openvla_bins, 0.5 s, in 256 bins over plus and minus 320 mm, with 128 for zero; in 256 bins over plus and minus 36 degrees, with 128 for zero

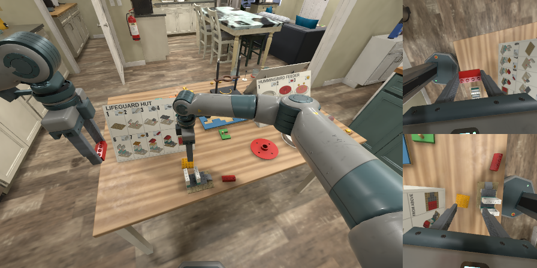R -55 79 724, 0 71 70, 15 69 -71, 78. L -302 48 464, 0 71 71, -27 -68 68, 63. Base. Head 0 45. Camera 710, 0 -71 -71

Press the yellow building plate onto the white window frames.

126 143 150 130 132 133 155 128 128 128 128 128 128 105 128 128 128 128 128
